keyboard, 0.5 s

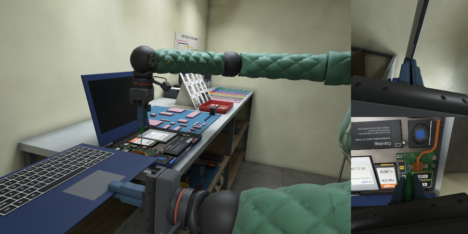R -100 234 863, 0 100 0, -19 0 -98, 17. L -98 255 456, -93 0 37, 0 -100 0, 3. Base. Camera 343, 1 23 97, 100 -6 0

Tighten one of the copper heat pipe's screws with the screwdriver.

R> q58 x17 L> x3
